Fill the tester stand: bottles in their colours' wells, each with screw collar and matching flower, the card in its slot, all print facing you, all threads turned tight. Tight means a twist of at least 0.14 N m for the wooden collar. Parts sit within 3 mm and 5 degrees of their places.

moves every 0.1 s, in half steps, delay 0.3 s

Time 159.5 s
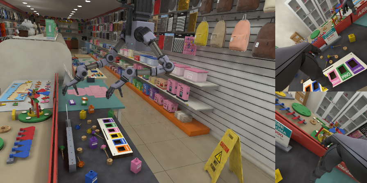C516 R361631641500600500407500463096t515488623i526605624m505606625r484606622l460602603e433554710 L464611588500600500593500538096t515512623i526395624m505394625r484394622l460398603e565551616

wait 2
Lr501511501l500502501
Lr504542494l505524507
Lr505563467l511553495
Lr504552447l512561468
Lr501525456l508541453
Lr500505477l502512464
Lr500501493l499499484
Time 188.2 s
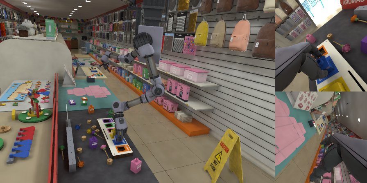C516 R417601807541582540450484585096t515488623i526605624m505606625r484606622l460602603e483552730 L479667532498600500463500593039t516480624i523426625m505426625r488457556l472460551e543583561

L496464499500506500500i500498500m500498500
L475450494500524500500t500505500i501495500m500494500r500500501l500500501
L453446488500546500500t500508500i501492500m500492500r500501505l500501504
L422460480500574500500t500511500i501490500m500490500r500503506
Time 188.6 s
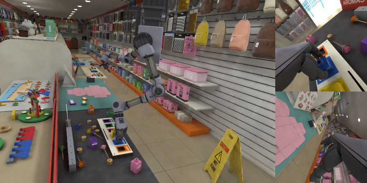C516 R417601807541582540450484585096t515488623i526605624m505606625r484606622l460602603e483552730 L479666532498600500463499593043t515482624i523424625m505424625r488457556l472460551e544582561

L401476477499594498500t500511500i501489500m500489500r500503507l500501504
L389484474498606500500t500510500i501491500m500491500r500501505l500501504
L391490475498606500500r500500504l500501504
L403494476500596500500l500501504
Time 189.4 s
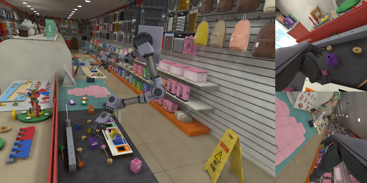C516 R417601807541582540450484585096t515488623i526605624m505606625r484606622l460602603e483552730 L446654525501600500566499575076t515499624i525408626m505408625r489460565l473462558e541581542

L498506500
hold
hold
hold
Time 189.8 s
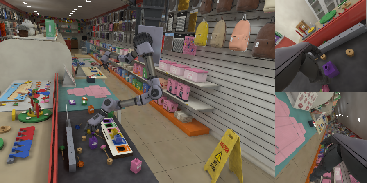C516 R417601807541582540450484585096t515488623i526605624m505606625r484606622l460602603e483552730 L438656522500600500584500554077t515499624i525408626m505408625r489460566l473462560e536581535

hold
L500510500t500496500i500503500m500504500
L500520500t500493500i499506500m500507500
L500536500t500490500i499509500m500510500
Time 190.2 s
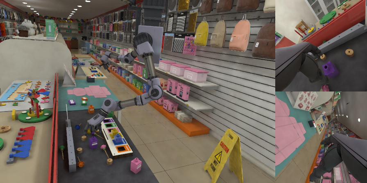C516 R417601807541582540450484585096t515488623i526605624m505606625r484606622l460602603e483552730 L438656522500600500584500554077t515499624i525408626m505408625r489460566l473462560e536581535

L500546500t500489500i499511500m500511500
L500548500t500489500i499511500m500511500
L500542500t500489500i499511500m500511500
L500526500t500491500i500505500m500505500
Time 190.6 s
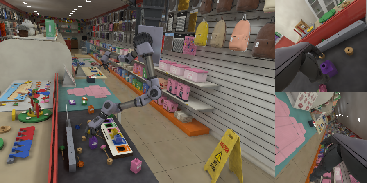C516 R417601807541582540450484585096t515488623i526605624m505606625r484606622l460602603e483552730 L438662522500600500584500554062t515492624i524415626m505416625r489460566l473462560e535582536

L500514500t500498500i500505500m500504500
Lt501496499i500503499m500503499
Lt502482496i499510498m500509497r500500498l500500498
Lt503469491i499515496m500514495r500500497
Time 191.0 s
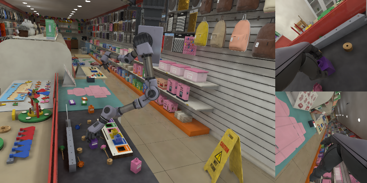C516 R417601807541582540450484585096t515488623i526605624m505606625r484606622l460602603e483552730 L438669522500600500584500554042t514482625i523425626m505425625r489460566l473462560e531584539

Lt503467490i499516496m500515495l500500497
Li499517496m500516495r500500497
Lt503470491r500500497l500500498
Lt503473493i499515497m500514496l500500498
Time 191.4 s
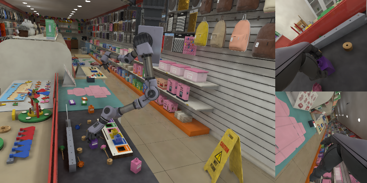C516 R417601807541582540450484585096t515488623i526605624m505606625r484606622l460602603e483552730 L438670522500600500584500554039t515480624i523427625m505427625r489460563l473462558e531584539

L499490498t503476494i499513498m500512497r500500497l500500498
L500476494500494500500t503479495i499511498m500511497l500500498
L497460481498472500500t502482496i499510498m500509497r500499497l500499498
L492448465498448500500t502486497i499508498m500508498l500499498
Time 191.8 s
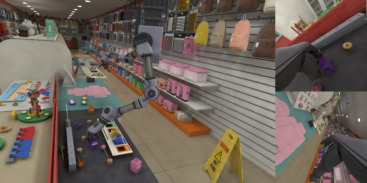C516 R417601807541582540450484585096t515488623i526605624m505606625r484606622l460602603e483552730 L438669522500600500584500554038t514480624i523427625m505427625r489460560l473462555e531584539

L488440448500422500500t501488498i499507499m500507498l500499498
L487438431500402500500r500499499l500499498
L486442426500396500500t501484497i499508498m500508498
L488446433498402500500t501482496i499509498r500499499l500499499
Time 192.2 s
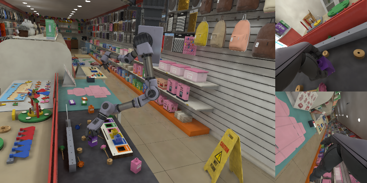C516 R417601807541582540450484585096t515488623i526605624m505606625r484606622l460602603e483552730 L437661517500600500567500575039t515481624i523427625m505427625r488459557l473461553e531584538

L492458449499424498500r500499499
L494474467499452498500t502480496m500509497
L496486483498474500500t502480496i499510498m500510497
Lt502479496
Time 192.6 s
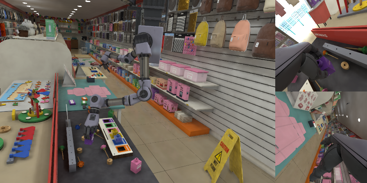C516 R417601807541582540450484585096t515488623i526605624m505606625r484606622l460602603e483552730 L435649503499600500502500600039t514481624i523427625m505427625r488458556l472460551e518585533

hold
L500500500500500498500
Lt502481496
hold
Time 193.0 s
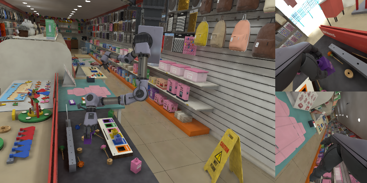C516 R417601807541582540450484585096t515488623i526605624m505606625r484606622l460602603e483552730 L434647500500600500485500599039t514481624i523427625m505427625r488457556l472460551e512585530

Lt502482496i499509498m500509497 B500499499
B498494495
Lt502483497m500508498 B494486487
Lt502482497 B490476478
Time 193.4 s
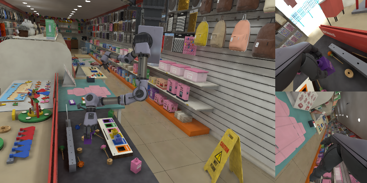C516 R417601807541582540450484585096t515488623i526605624m505606625r484606622l460602603e483552730 L434647500500600500485500599039t514481624i523427625m505427625r488457556l472460551e511585530

Lt502481496 B486466469
B482458461
B478451454
B475447450
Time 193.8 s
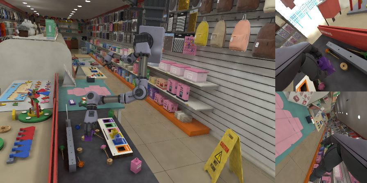C516 R430601818543582538454484587096t515488623i526605624m505606625r484606622l460602603e490552737 L433647511500600500490500599039t514481624i523427625m505427625r488457556l472460551e511585536

L500498498t502483496 B473441444
B472439442
B471439442
Lt502481496m500509497 B472440443
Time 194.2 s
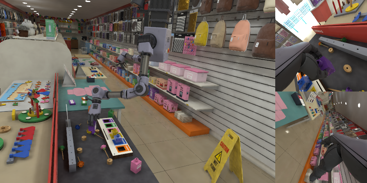C516 R473601849548582532466484593096t515488623i526605624m505606625r484606622l460602603e519552759 L432646544500600500504500600039t514481624i523427625m505427625r488457556l472460551e513585557

Lt502480496i499510498m500510497 B473442445
Lt502479496 B476447450
B478452454
B482460462
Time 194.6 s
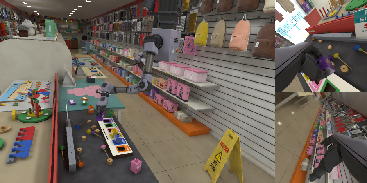C516 R532601879553582523483484597096t515488623i526605624m505606625r484606622l460602603e561552782 L439647586501600500521500598039t514481624i523427625m505427625r488457556l472460551e520585584

B486468469
Lt502481496i499509498 B490477479
B494487488
Lt502483496m500509497
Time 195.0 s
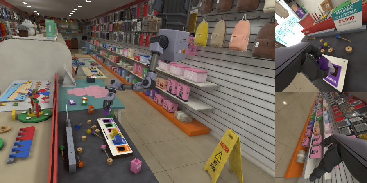C516 R578601894555582516496484599096t515488623i526605624m505606625r484606622l460602603e597552795 L448647615500600500534500594039t514481624i523427625m505427625r488457556l472460551e529585604

hold
Lt502483497
Lt502480496
Lt502479495i499510498m500510497
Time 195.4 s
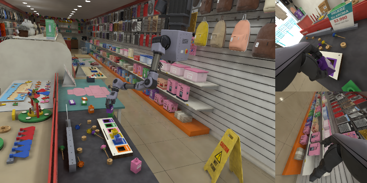C516 R589601897556582514499484599096t515488623i526605624m505606625r484606622l460602603e608552797 L451647622500600500536500593039t515481624i523427625m505427625r488457556l472460551e533585610

Lt502478495
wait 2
L498506493500486500500
L494514484500468500500
L489524470500444500500
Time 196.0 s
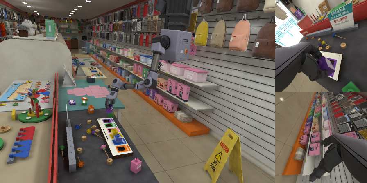C516 R589601897556582514499484599096t515488623i526605624m505606625r484606622l460602603e608552797 L450647622500600500536500593039t515481624i523427625m505428625r488457556l472460551e532585610

L487534460500424500500t502480496
L486540459500422500500
L488540466498432500500
L493532478498456500500
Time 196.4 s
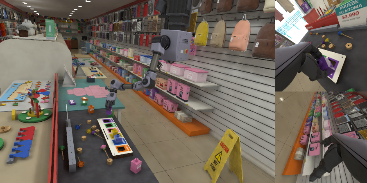C516 R589601897556582514499484599096t515488623i526605624m505606625r484606622l460602603e608552797 L449650618500600500514500599039t515481624i523427625m505428625r488457556l472460551e527585612

L497524489500478500500
L501514496500492500500
hold
hold
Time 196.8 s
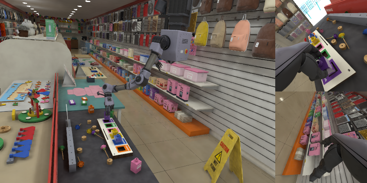C516 R589601897556582514499484599096t515488623i526605624m505606625r484606622l460602603e608552797 L447658611500600500466500594039t515481624i523427625m505428625r488457556l472460551e514582619

hold
hold
L498502500500502500500
L499506498
L500508500500502500500
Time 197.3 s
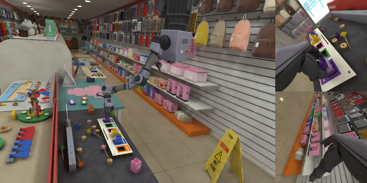C516 R589601897556582514499484599096t515488623i526605624m505606625r484606622l460602603e608552797 L447660611500600500463500593039t515481624i523427625m505428625r488457556l472460551e512582620

L500510500
L500510500500502500500
L500510500
L500510500
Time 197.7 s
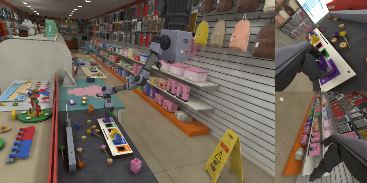C516 R589601897556582514499484599096t515488623i526605624m505606625r484606622l460602603e608552797 L447662610500600500464500593039t515481624i523427625m505428625r488457556l472460551e512582621

L500510500
L500510500
L500510500
L498512500
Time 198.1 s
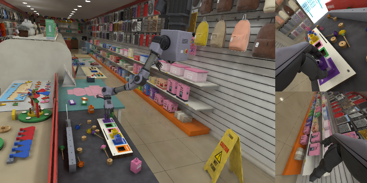C516 R589601897556582514499484599096t515488623i526605624m505606625r484606622l460602603e608552797 L447664610500600500464500593039t515481624i523427625m505428625r488457556l472460551e512582623

L500510500
hold
L500500500
hold
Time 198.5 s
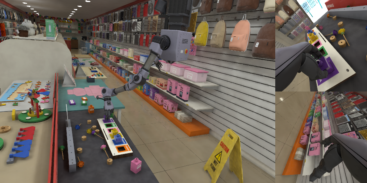C516 R589601897556582514499484599096t515488623i526605624m505606625r484606622l460602603e608552797 L447667610500600500464500593039t515481624i523427625m505428625r488457556l472460551e510582625

hold
L500502500t500486497i500506499m500506498
Lt500496500i500502500m500502500
Lt500501500i500499500m500499500
L500496500
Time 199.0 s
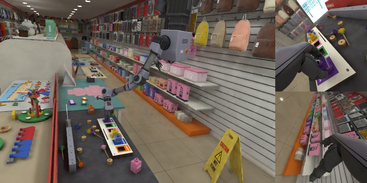C516 R589601897556582514499484599096t515488623i526605624m505606625r484606622l460602603e608552797 L447667610500600500464500593039t515481624i523427625m505428625r488457556l472460551e510582625

L501480502t500501500i500499500m500499500
L500462508500504500500i500499500m500499500
L503446528500514500500t500503500i500497500m500497500
L507438555500526500500t500506500i501493500m500492500r500501503l500501503
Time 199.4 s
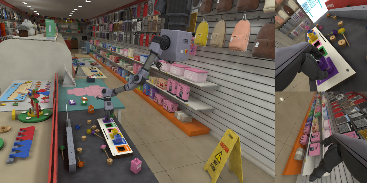C516 R589601897556582514499484599096t515488623i526605624m505606625r484606622l460602603e608552797 L447667610500600500464500593043t515483624i523426625m505426625r488457556l472460551e510582625

L515454588500542498500t500509500i501490500m500490500r500501505l500501504
L519474614500554500500t500510500i501489500m500489500r500501505l500501504
L520492616500554500500t500511500i501489500m500489500r500501506l500501505
L517504605500550500500t500507500r500501505
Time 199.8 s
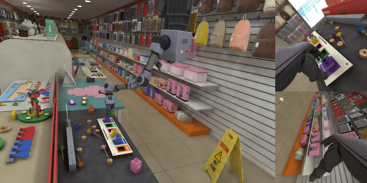C516 R589601896556582514499484599096t515488623i526605624m505606625r484606622l460602603e608552797 L448655619500600500478500598051t515487624i523421625m505421625r488458557l472461552e516584621

L510512568500534500500r500501505l500501504
L505516538500520500500
L501512513
L501506504
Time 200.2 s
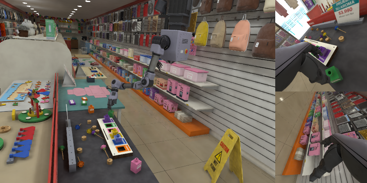C516 R589601897556582514499484599096t515488623i526605624m505606625r484606622l460602603e608552797 L452654642500600500515500599075t514498624i525409626m505409625r489459564l473462558e528588633

hold
hold
hold
L499510498t501498500i500501500m500502500
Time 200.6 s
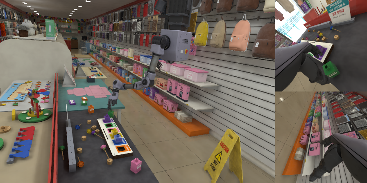C516 R589601897556582514499484599096t515488623i526605624m505606625r484606622l460602603e608552797 L452656645500600499521500598076t514499624i525408626m505408625r489460566l473462560e530589636

L499520498t501495500i500505500m500505500
L500536500502502500500t501491500i499508500m500508500
L502548500t500489500i499510500m500510500
L502548500t500488500i499511500m500511500
L498540500t500489500i499511500m500512500
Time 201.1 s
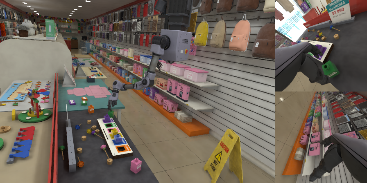C516 R589601897556582514499484599096t515488623i526605624m505606625r484606622l460602603e608552797 L452658644500600500521500598073t515497624i524410626m505410625r489460566l473462560e529589637

L498528500t500490500i499506500m500505500
L500514500t500498500i500505500m500505500
L500506500t500497499i500503499m500503499
Lt501484496i499510498m500510497r500500497l500500498
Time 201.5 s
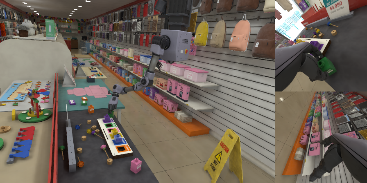C516 R589601897556582514499484599096t515488623i526605624m505606625r484606622l460602603e608552797 L452668644500600500522500598047t515484624i523423626m505423626r489460566l473462560e527589640

Lt503470492i499515497m500515495
Lt503466490i499516496m500516495r500500497l500500497
Lt503466490i499518496m500517495r500500497
Lt503468490i499517496m500516495r500500497l500500498
